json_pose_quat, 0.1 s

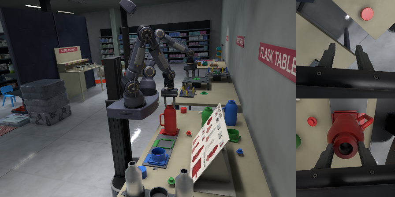R 301 -92 216, 0 0 -100, -100 -7 0, 49. L 389 418 306, 0 0 -100, -82 -57 0, 41. Base. Camera 572 -1365 690, -30 90 -30, 95 30 -6
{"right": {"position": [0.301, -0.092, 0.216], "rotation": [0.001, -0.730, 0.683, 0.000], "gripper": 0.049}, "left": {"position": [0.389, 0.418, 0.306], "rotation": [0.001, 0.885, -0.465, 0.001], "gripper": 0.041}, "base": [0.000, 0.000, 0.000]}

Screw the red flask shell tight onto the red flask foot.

{"right": {"position": [0.300, -0.092, 0.216], "rotation": [0.000, -0.601, 0.800, 0.000], "gripper": 0.039}, "left": {"rotation": [0.000, 0.885, -0.465, 0.001]}}
